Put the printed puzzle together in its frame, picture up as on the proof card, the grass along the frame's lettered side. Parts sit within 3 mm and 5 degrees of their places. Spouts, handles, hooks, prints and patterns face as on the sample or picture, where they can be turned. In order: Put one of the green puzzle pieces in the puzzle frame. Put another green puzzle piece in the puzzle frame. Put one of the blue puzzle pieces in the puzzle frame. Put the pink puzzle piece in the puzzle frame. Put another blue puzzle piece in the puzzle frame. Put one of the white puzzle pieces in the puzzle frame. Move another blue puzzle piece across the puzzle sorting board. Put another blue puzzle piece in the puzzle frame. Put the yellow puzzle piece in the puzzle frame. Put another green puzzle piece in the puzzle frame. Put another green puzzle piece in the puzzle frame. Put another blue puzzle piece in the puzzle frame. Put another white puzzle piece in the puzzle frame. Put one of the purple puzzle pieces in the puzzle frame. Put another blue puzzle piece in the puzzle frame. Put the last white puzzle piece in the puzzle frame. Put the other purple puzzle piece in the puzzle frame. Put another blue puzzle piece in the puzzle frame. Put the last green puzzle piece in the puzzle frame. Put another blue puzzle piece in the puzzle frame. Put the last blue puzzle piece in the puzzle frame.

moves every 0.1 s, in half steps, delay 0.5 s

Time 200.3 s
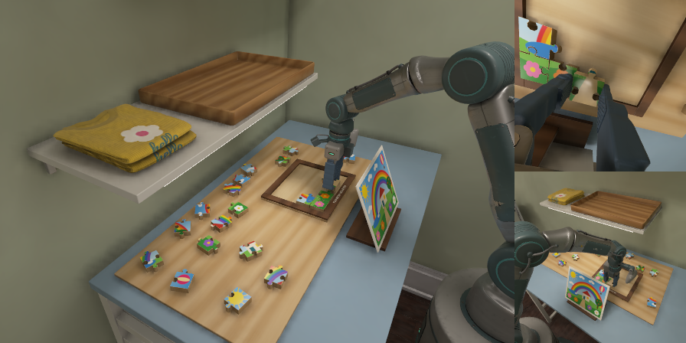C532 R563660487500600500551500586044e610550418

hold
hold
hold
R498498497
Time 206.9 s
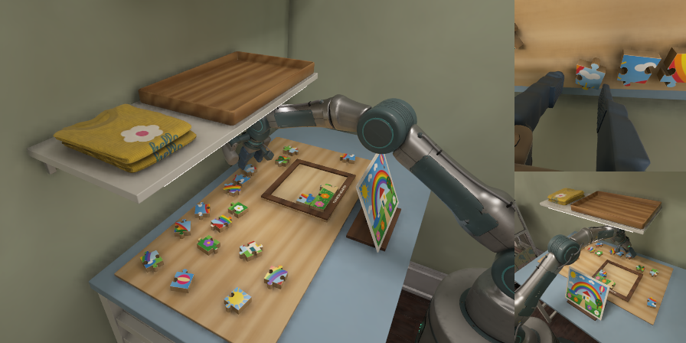C532 R486661516471588538420500440057e575583430

hold
hold
hold
R501498498500500503460
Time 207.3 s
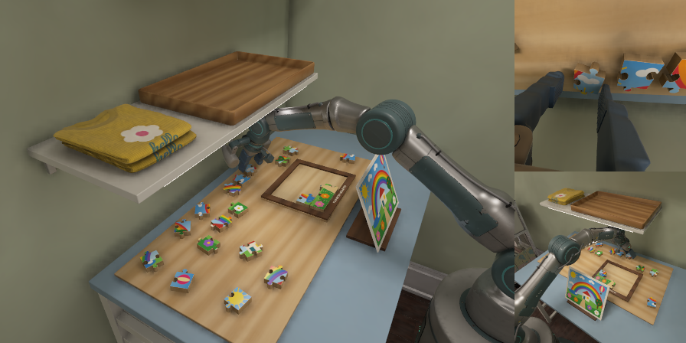C532 R486665516471588538420500440057e574585430

R501498498500500503460
R503496500500500500460
R503496500500500500460
R503496500500500500490
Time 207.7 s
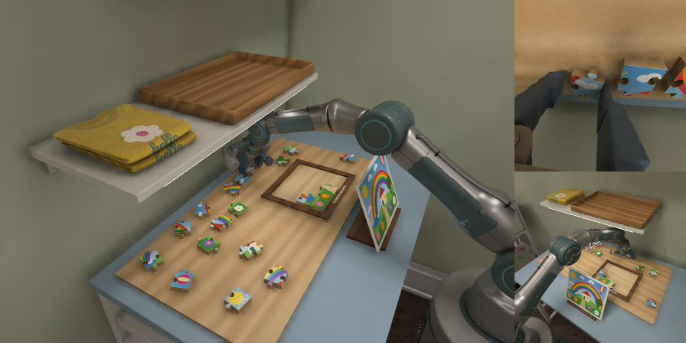C532 R486666516471588538420500440057e574585431

R503496500500500500490
R501494498500500500490
R501478498
R505462496
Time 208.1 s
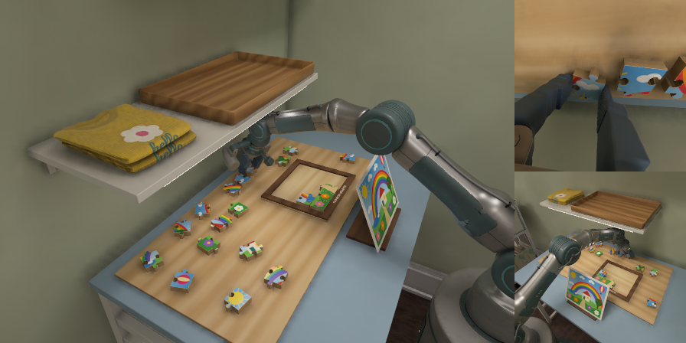C532 R486667516471588538420500440044e574585431

R519464485501496498500
R536482469500492497500
R553486445498486499500
R569482425498480499500
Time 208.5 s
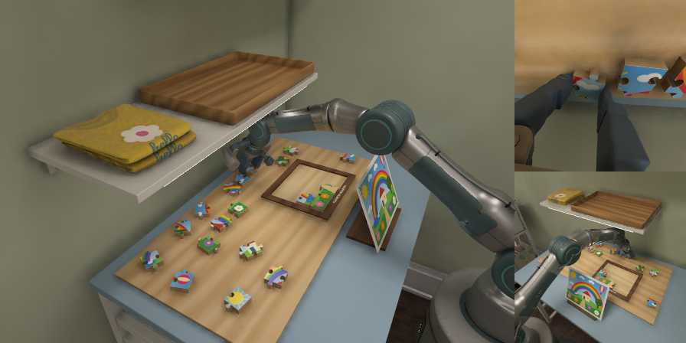C532 R486664516471588538420500440044e575584430

R578476409498476499500
R579476401497476497500
R579480398497476497500
R578484395497474500500
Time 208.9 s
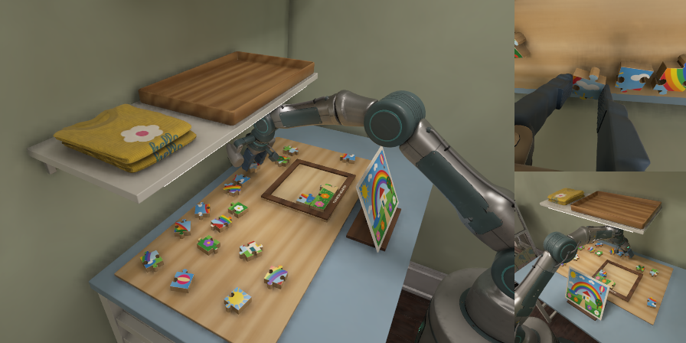C532 R492661510469588536424500435044e580574426

R577494398497474500500
R572502406500478500500
R553510432500484500500
R531512459500490500500
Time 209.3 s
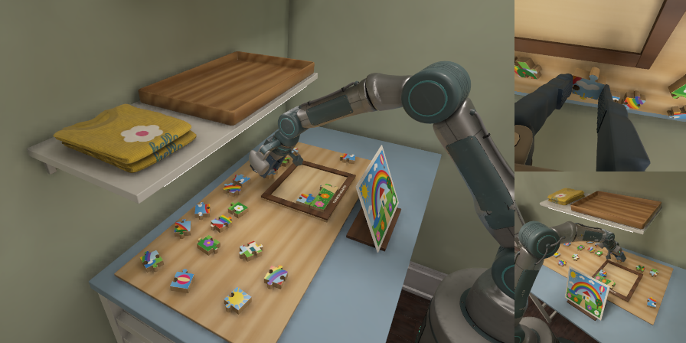C532 R508656491464588531436501423044e594555414

R511510484
hold
hold
hold
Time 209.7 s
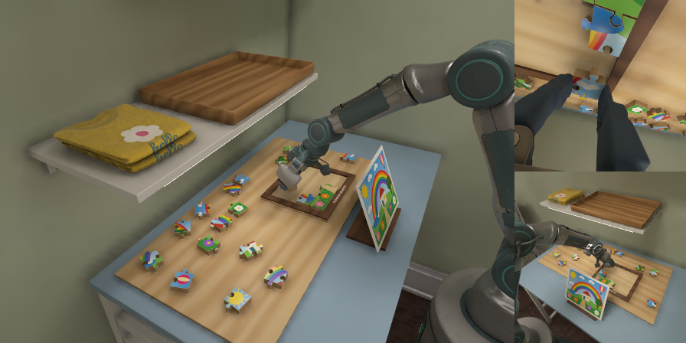C532 R522656472459587526449501414044e607545404

R502506499
R501514497
R502516499
R503508501500500500500
R502500499
